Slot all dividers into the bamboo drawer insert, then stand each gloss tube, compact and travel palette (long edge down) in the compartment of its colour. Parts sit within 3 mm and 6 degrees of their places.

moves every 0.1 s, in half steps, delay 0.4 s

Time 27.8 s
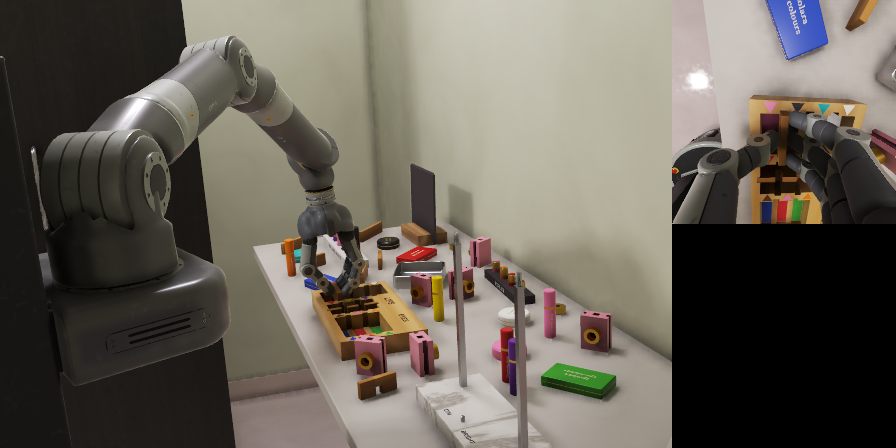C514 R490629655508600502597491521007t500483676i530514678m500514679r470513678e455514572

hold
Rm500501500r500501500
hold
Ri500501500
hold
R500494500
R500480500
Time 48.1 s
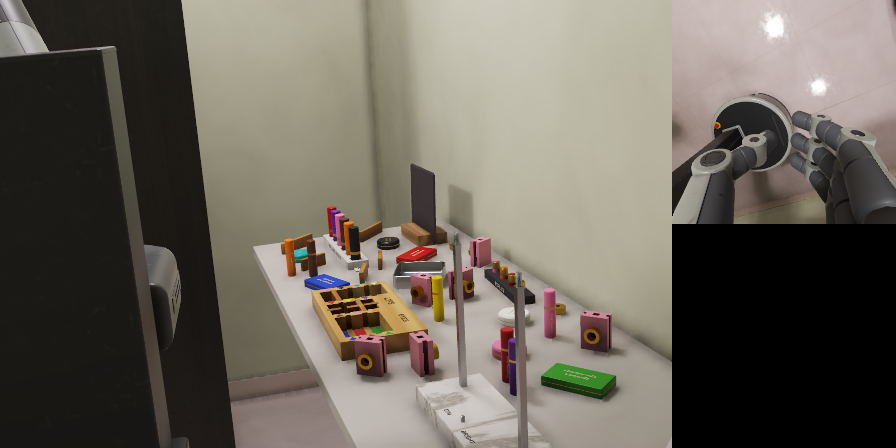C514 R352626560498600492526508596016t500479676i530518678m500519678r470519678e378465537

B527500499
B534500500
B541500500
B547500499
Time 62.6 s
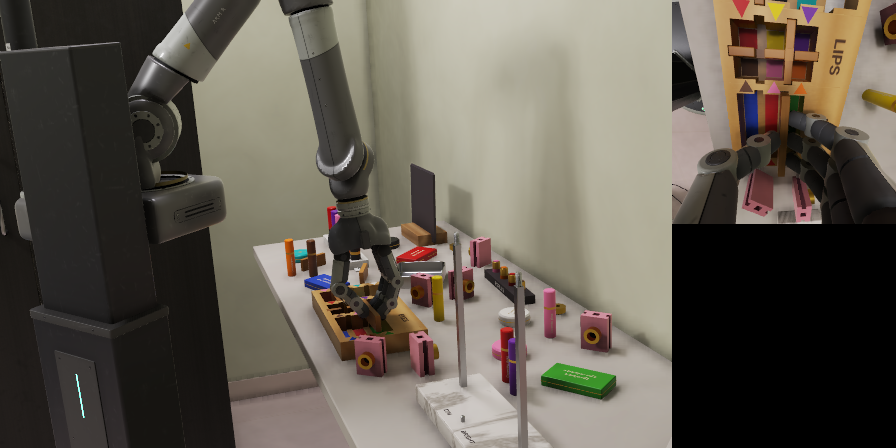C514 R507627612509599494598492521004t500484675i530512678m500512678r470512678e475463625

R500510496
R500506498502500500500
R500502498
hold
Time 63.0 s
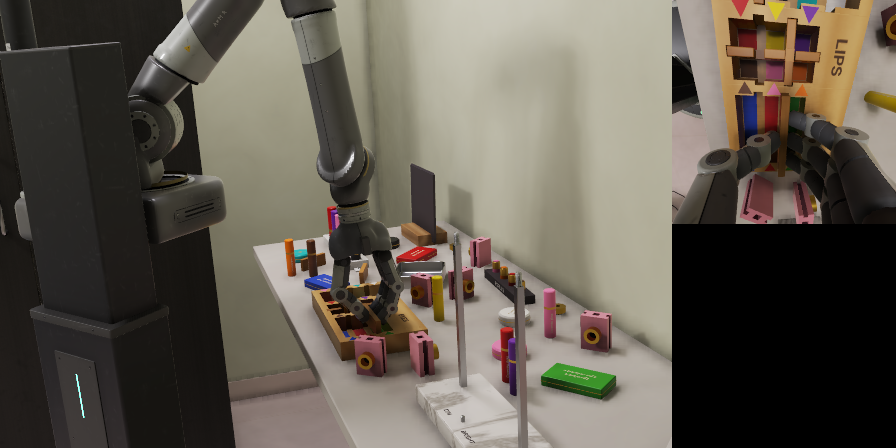C514 R507629611509600498598492520004t500484675i530512678m500512678r470512678e477464620

Rt500515494m500490496
Rt500507497i500496498m500495498r500496498
Rt500499500i500501500m500501500r500501500
Rt500498500i500502500m500502500r500502500
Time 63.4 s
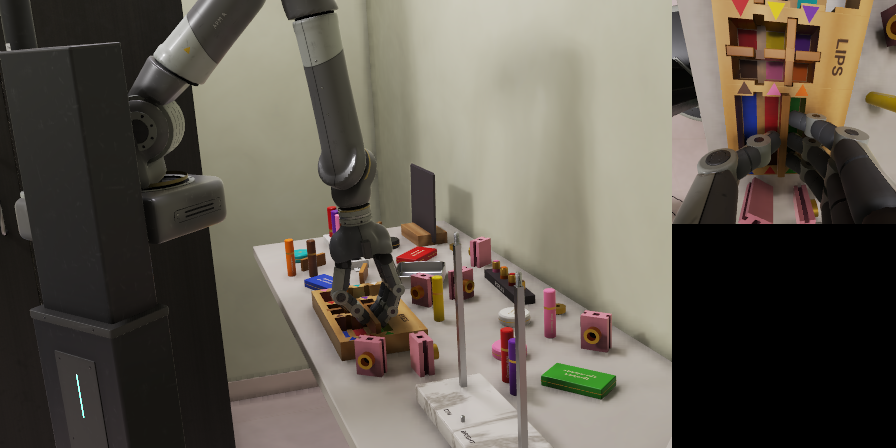C514 R507630611508600500598492520004t500484675i530512678m500512678r470512678e478465616

Rt500497500i500503500m500503500r500503500
hold
Ri500502500m500502500r500502500
Ri500502500m500503500r500502500
R500500502i500502500r500502500
hold
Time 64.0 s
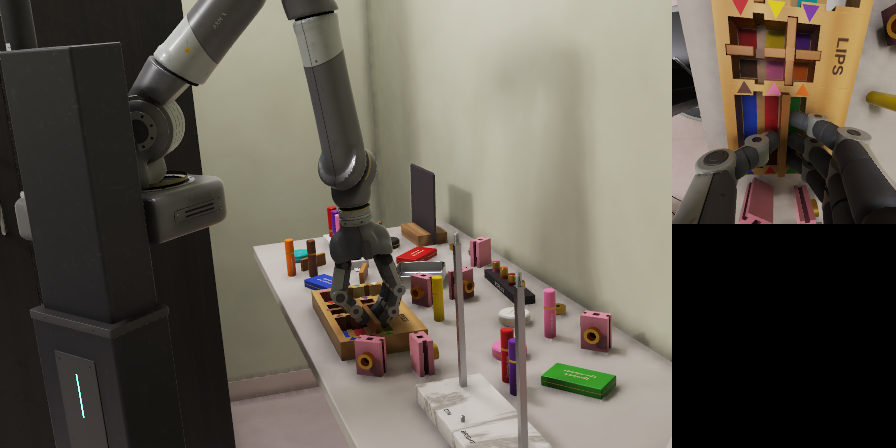C514 R507630611508600500598492520009t500482675i530515678m500515678r470514678e478465616

hold
hold
R500484500
R500468500
R498464500
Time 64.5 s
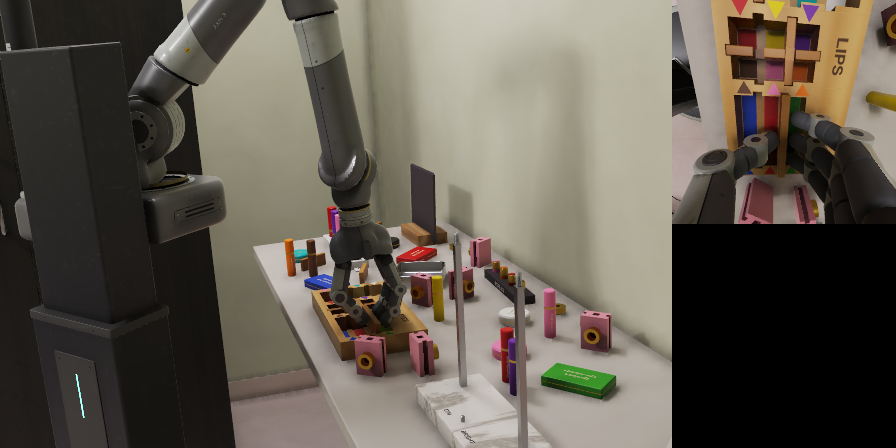C514 R507630611508600500598492520013t500481675i530517678m500517678r470517678e478465616

R498468500t500499501
R498482496500500506500
R494496492499500512500
R491504489499500516500
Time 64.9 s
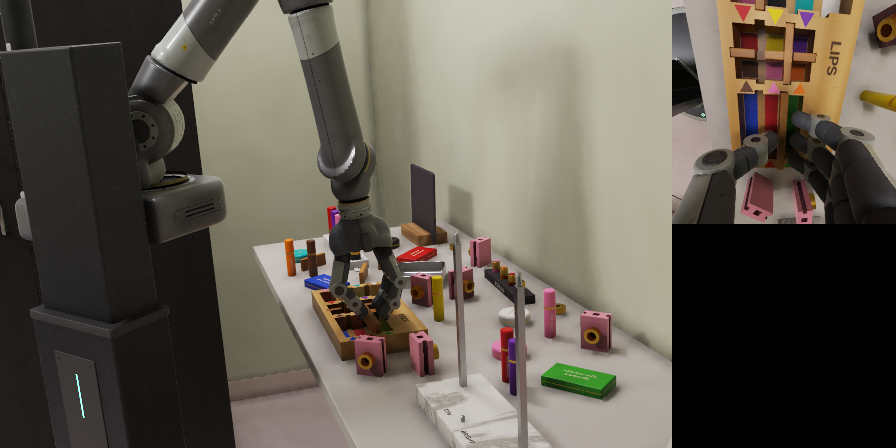C514 R507627611508600500598492520014t500481675i530518678m500518678r470517678e475462617

R489504487499500518500
R489502487497500516500
R490500491497500514500
R496500496
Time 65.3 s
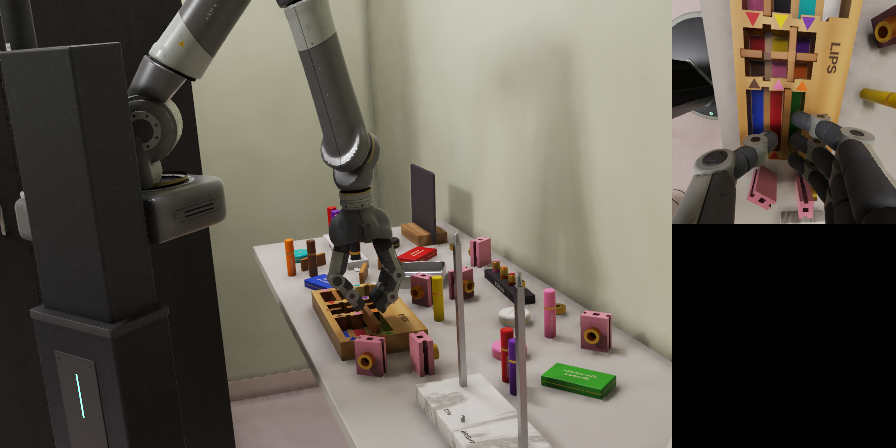C514 R506623610503600500598497520015t500480676i530518678m500518678r470517678e472460622

hold
hold
hold
hold
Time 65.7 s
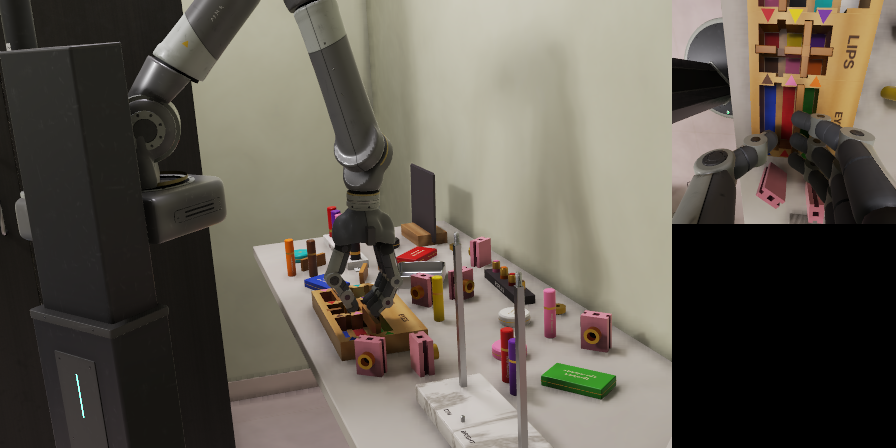C514 R503623608492600499598508520015t500480676i530518678m500518678r470517678e475463627

R500504500
R500510500
R500512500
R500510500
R500510502
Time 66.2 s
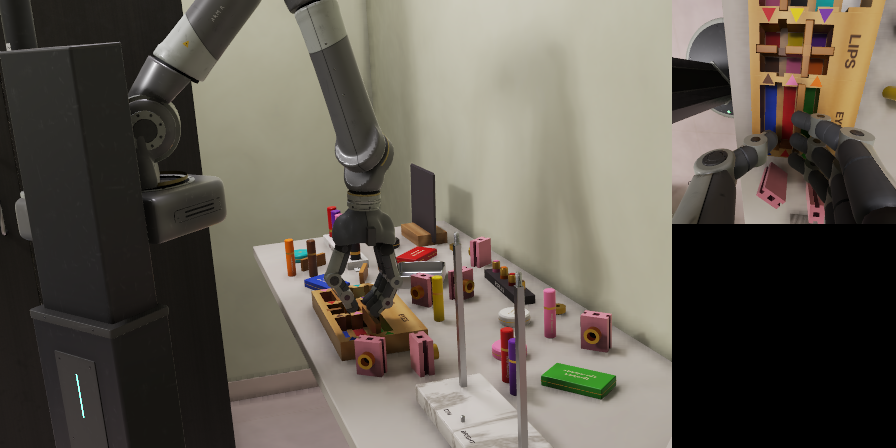C514 R503623608491600499598509520015t500480676i530518678m500518678r470517678e475463628

R500512502r500501501
R500514500
R500514500
R500514500
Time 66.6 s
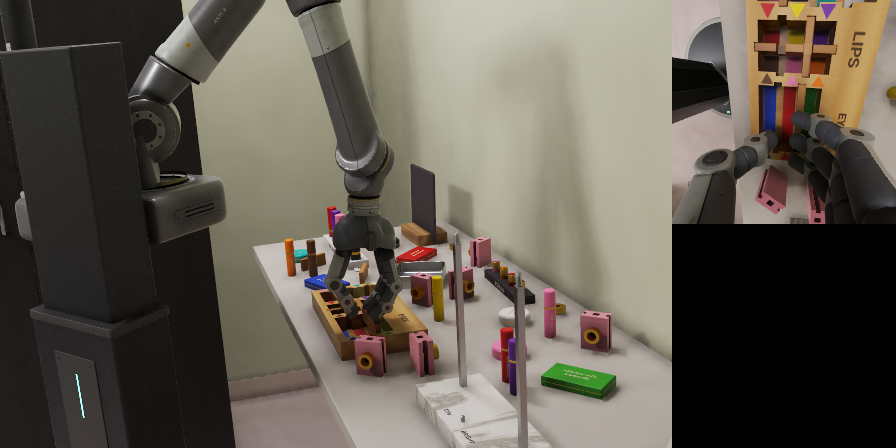C514 R503625608491600499598509520014t500480676i530518678m500517678r470516677e477465627

R500512500i500502501m500502501
R500510500r500501500
hold
Ri500502501m500502501
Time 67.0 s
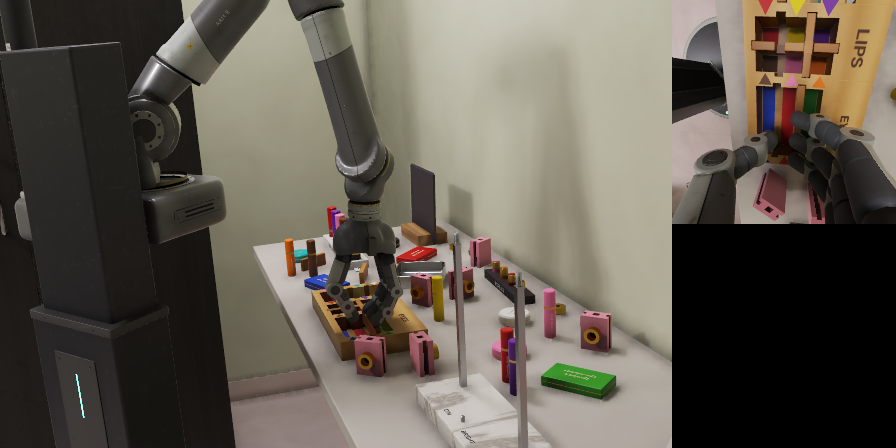C514 R503628608492600499598509520014t500480676i530517678m500517678r470517678e479466626

hold
Rm500503501
R498502508i500502501
R495504520498500502500
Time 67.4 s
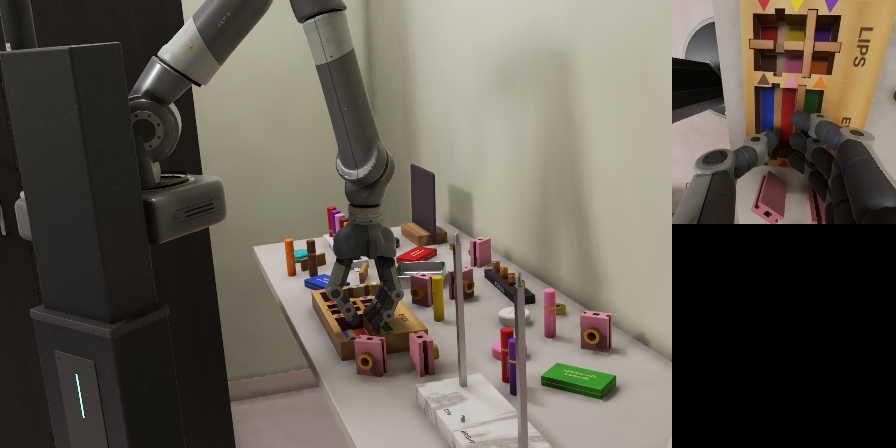C514 R503629608492600499598508520014t500480676i530517678m500517678r470518678e480467626

R497508520
R497514512m500502500
R498514504500500500500
Ri500504501
Rm500504502
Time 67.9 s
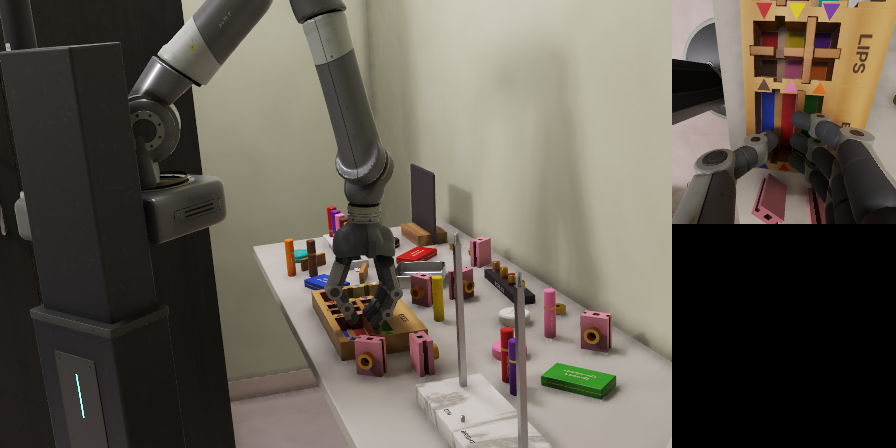C514 R503629609491600498598509520015t500480676i530518678m500518678r470518678e480467628

Ri500506502
Rt500498499i500508502m500506502r500503501
R498496506t500497500i500510503m500508503r500506502
R497478510i500511503m500509503r500506502
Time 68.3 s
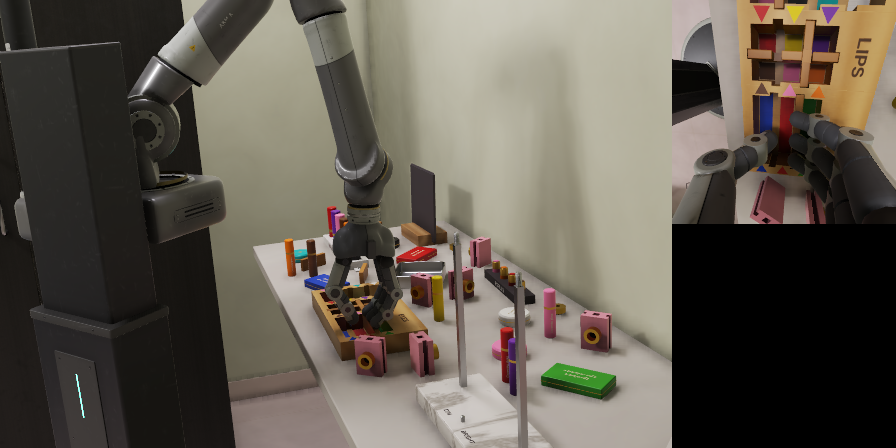C514 R503630611492600498598508520014t500480676i530515677m500517677r470517677e480468628

R500472536500504500500t500498500i500506501m500505501r500503501
R500478572500510496500i500499499m500499499
R501490594500512496500i500496499m500497499r500499500
R502498602500512496500i500496499m500497499r500499499
R504500602502512496500
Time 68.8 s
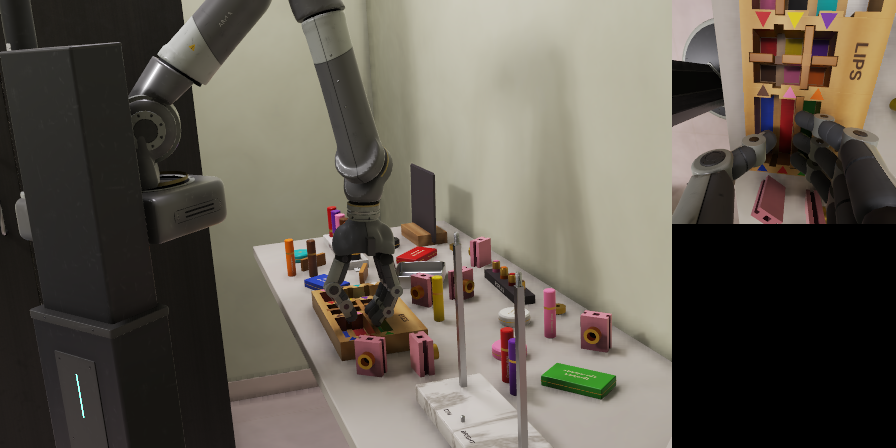C514 R503628612491600498598509520022t500478676i530524679m500523679r470521679e478466630

R502500602502510496500e474506567
R500502602500510496500
R502502604500512494500
R502500602502512494500
